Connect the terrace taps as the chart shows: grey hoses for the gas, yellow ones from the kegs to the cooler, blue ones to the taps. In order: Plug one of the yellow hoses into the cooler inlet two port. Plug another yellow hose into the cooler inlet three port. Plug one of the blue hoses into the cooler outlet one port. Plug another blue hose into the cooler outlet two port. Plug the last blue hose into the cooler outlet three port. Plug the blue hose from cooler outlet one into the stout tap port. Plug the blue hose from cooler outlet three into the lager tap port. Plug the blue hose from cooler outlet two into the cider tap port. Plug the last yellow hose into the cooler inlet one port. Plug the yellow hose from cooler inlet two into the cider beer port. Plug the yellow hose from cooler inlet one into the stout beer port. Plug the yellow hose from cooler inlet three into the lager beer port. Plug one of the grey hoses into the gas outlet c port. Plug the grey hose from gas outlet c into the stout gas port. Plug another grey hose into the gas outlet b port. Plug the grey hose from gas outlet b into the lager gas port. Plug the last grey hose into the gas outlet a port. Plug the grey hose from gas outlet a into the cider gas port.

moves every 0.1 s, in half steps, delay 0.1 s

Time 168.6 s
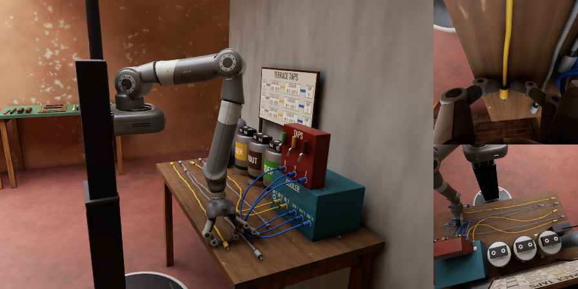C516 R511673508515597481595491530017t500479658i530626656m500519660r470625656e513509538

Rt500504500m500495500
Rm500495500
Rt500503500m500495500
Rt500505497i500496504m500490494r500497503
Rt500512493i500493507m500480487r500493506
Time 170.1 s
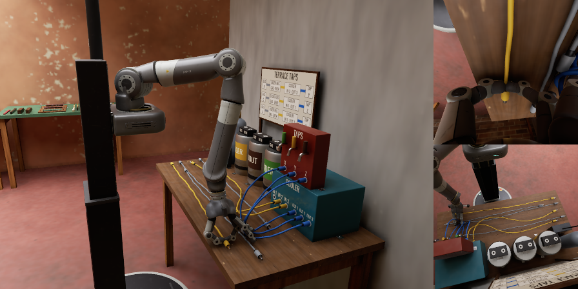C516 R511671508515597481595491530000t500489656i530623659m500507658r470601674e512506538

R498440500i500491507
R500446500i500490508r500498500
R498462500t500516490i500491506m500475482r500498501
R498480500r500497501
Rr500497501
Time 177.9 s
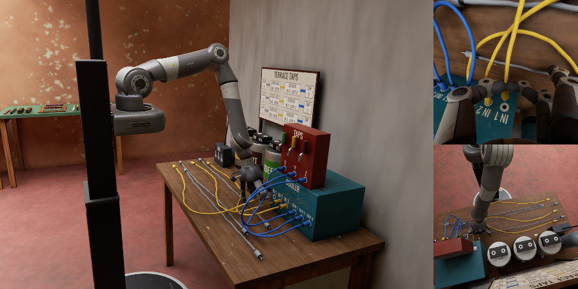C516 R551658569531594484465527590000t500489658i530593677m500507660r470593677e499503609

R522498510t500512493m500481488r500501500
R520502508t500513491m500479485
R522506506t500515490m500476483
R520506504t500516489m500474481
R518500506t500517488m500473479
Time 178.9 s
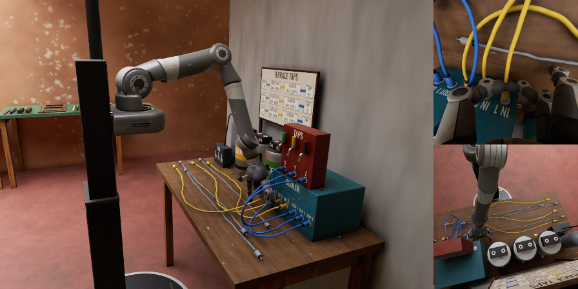C516 R558658572532594484465527590000t500489657i530594677m500507660r470595676e501503604

R526498514
R528498514
R532496518
R534494520t500517489
R528494516
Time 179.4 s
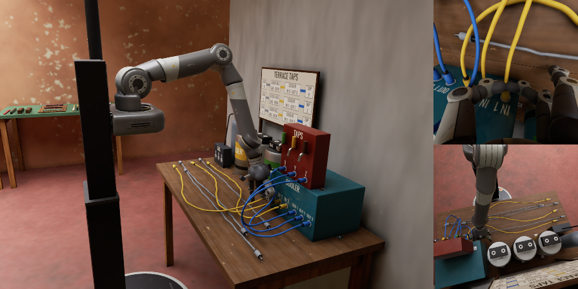C516 R561658573531594484465527590000t500489657i530594677m500507660r470595676e503503601

R528492518
hold
hold
R518496512
R510496508
R500498504
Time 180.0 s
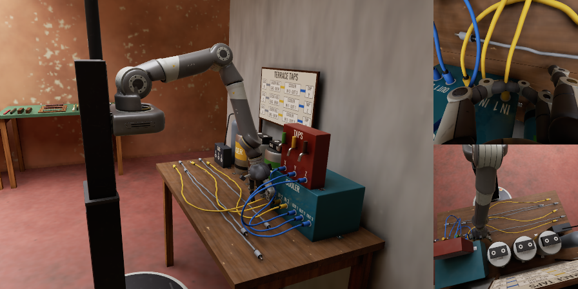C516 R561658573531594484465527590000t500489657i530594677m500507660r470595676e503503602

R492500500
R492500498
hold
R494500496
hold
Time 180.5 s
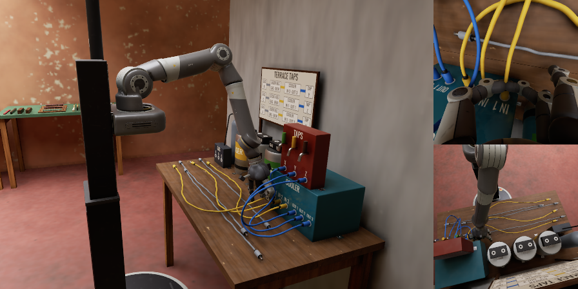C516 R560658573532593485465527590000t500489658i530594677m500507660r470595676e502503603

hold
R496500498t500511492i500508496m500482486r500508496
R498500498t500499498i500517491m500499496r500519489
R500500498t500490501i500521488m500511500r500522486
R500500500500500500500t500489501i500518488m500513500r500516489
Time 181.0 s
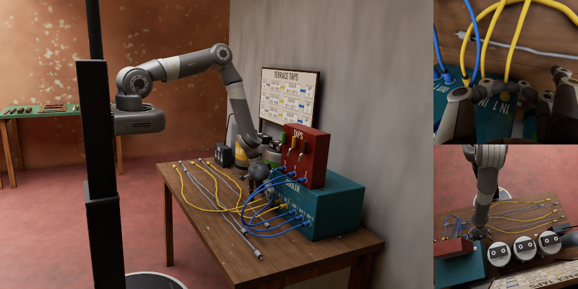C516 R561658573532594485465527590000t500487657i530607671m500509660r470607670e502503603

R498498500t500490501i500512491m500511500r500512491
R496492502t500493500m500505501
R486472504t500495500i500505496r500506496
R472454502i500504496m500499500
R444438495t500498500
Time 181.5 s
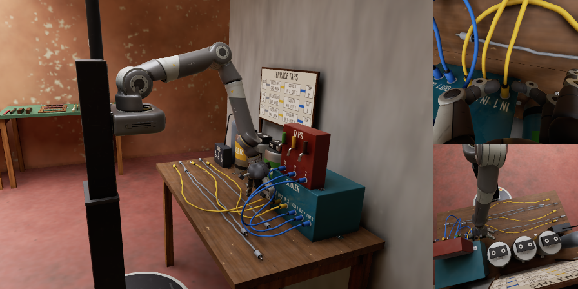C516 R559655573532594485465527590021t500476658i530622660m500521660r470623658e501500604

R418432491t500499500i500503497
R404438505496494502500i500505496
R404450525494486506500t500501500
R429472543494484508500i500502498
R459492551494482508500t500502500
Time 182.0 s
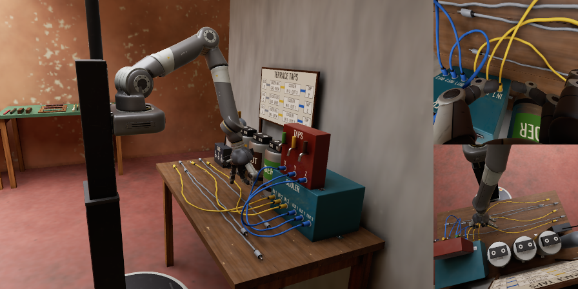C516 R538639575531594485460527587021t500475658i530624657m500520660r470625657e486485615

R471502556492482508500t500502500
R473502560494482506500
R473500560494482506500
R473500558494482508500
R475502558496484508500
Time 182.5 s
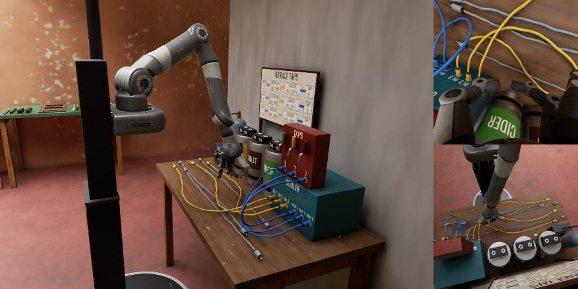C516 R528638590528595485444529577019t500478657i530625657m500520660r470625657e476482622

R475500558496484506500
R473500560494482506500
R471500560494482506500
R475500556496482508500
R475500558496482508500
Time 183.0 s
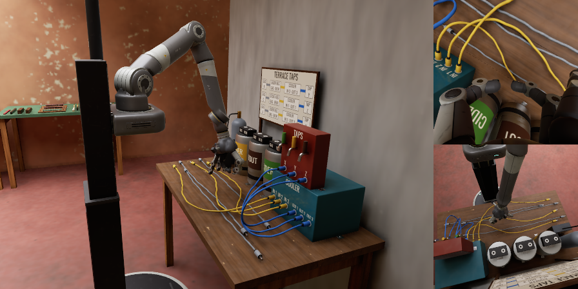C516 R521638607525595484430529565019t500478657i530625657m500520660r470625657e471479624

R475502558496482506500
R473502558496482506500
R473502558498482506500
R475502556498482508500
R475502558498482508500
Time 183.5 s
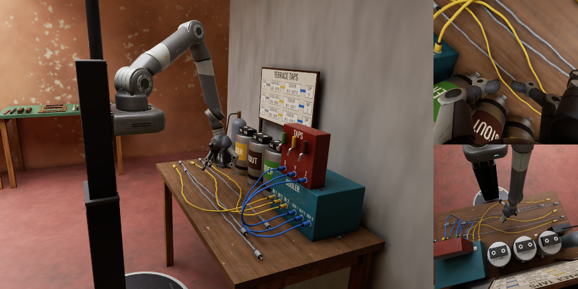C516 R514638623522596485418527550019t500478657i530625657m500520660r470625657e471477623

R475502558498482506500e500504504
R473502558498482506500e498506506
R471502564498480508500e504508502
R465504582500474510500
R455508603500468512500
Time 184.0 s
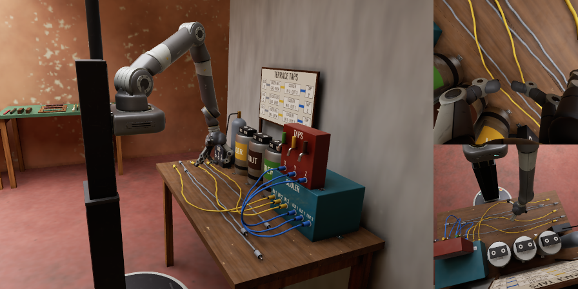C516 R505639642518597486407521531019t500478657i530625657m500520660r470625657e472480624

R448508615502464514500
R446510615504462514500
R450510613506462514500
R450512613508462516500
R450512615510462516500
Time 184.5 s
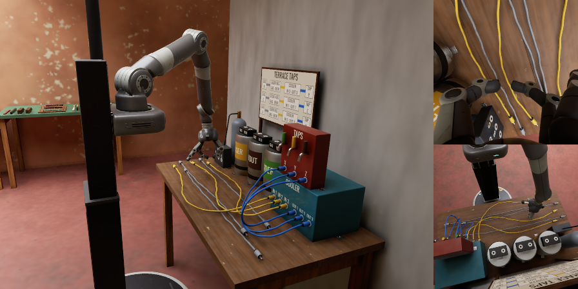C516 R491642673509599493400508497019t500478657i530625657m500520660r470625657e476490627

R450514613510462516500
R448514613512462516500
R448516615514462518500
R450514613512462518500
R455516607512462516500
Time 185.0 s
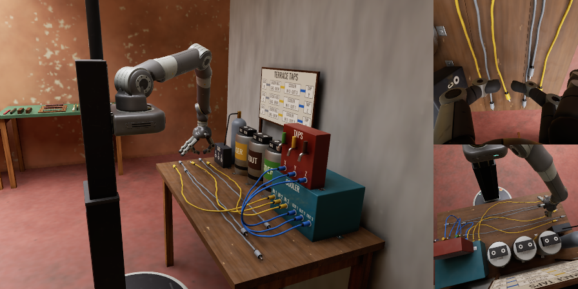C516 R478645702495600502407496464019t500478657i530625657m500520660r470625657e479505631

R461524593512468512500
R469534572510476510500
R481538540506488506500
R494536514504496502500
R500524502
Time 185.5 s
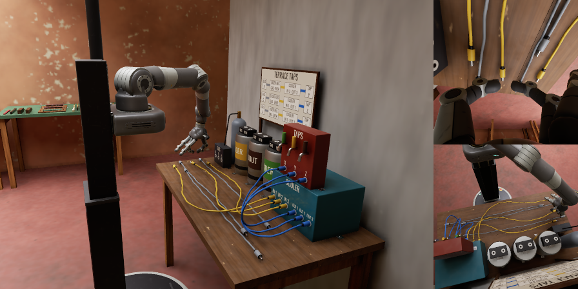C516 R468652724482598505420489441019t500478657i530625657m500520660r470625657e474529639

hold
hold
hold
R500512498500500498500
R500528498500498498500
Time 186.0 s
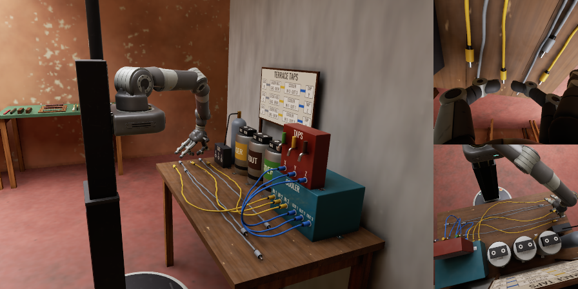C516 R468655724482598507420490441019t500478657i530625657m500520660r470625657e474531639

R500546498502496496500
R502556498502496494500
R500556496
R500546500502498498500
R502534500
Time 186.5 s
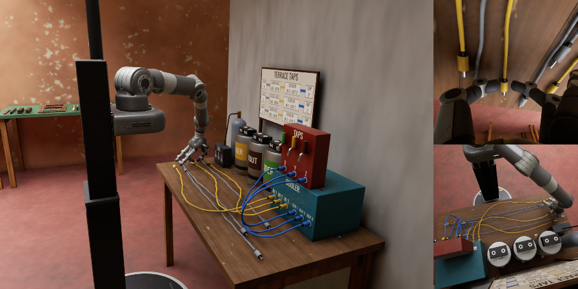C516 R468668724485599507421492439019t500478657i530625657m500520660r470625657e470541640

R502524500
R500512500
hold
Rt500500501
hold
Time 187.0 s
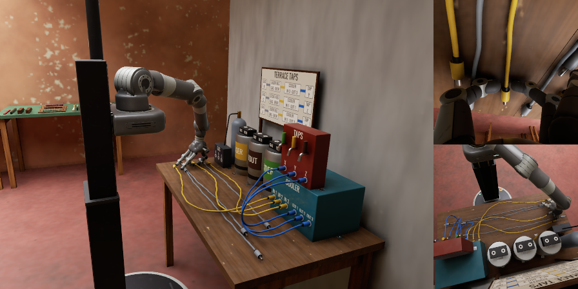C516 R469673724486599507422493438018t500478657i530625657m500520660r470625657e468546640

Rt500502501m500496500
R496502500t500504501m500495500
R494504504m500495500
Rt500503501m500495500
Rt500503501m500495500
Rt500503501m500495500
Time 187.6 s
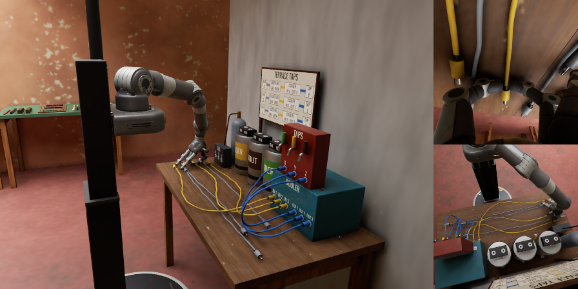C516 R468673725486599508422494438007t500483657i530625657m500514660r470625657e468546640

Rt500503501m500495500
Rt500499500m500494499
R496502498m500494499
R496490498t500503498i500499501m500494496r500499501
R498474498t500511494i500494505m500484489r500496504
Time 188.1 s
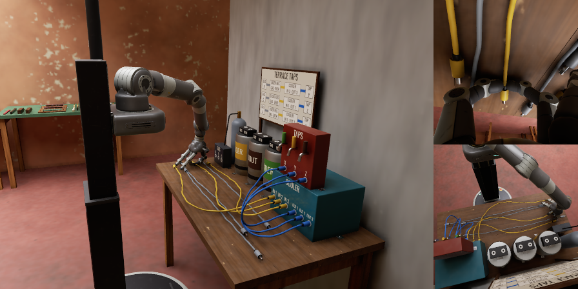C516 R468673725486599508422494438004t500483658i530625657m500510661r470625657e468546640

R500452498t500517490i500493506m500476482r500493506
R502438498t500513493i500492506m500481487r500491507
R502444500t500508496i500492506m500487492r500489508
R500460500i500492506r500493505
R498480500i500492505m500488493r500498502
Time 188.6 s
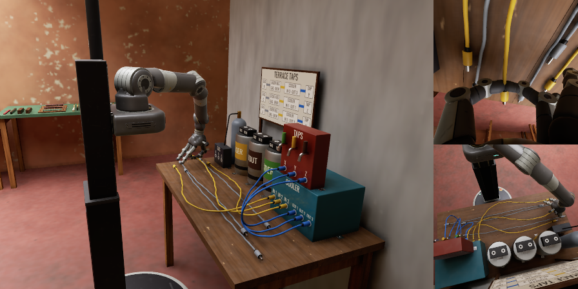C516 R468661724486599508422494438000t500486657i530615665m500507659r470611668e472534640

R500492500t500508496i500492505m500488493
Ri500492505
Ri500492505r500499500
Rt500508496i500492504r500498501
Rr500496502
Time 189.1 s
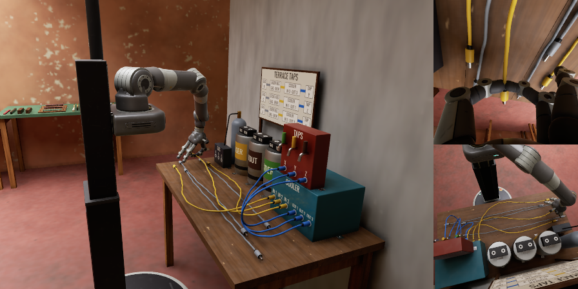C516 R468658724486599507422493438000t500486657i530603673m500507659r470607671e472532640

Ri500496501r500495503
Ri500497501
Rr500496502
Rr500498501
hold
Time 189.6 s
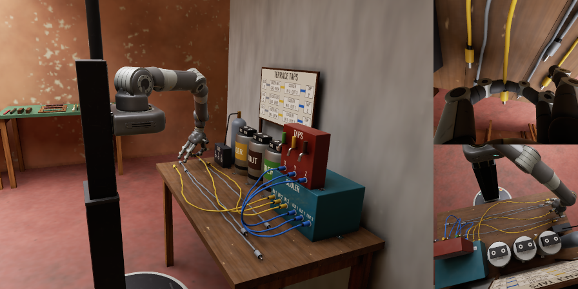C516 R468658724486599507422493438000t500486657i530595676m500507659r470598675e472532640

Rr500498500
hold
Rr500498501
Rr500497501
hold
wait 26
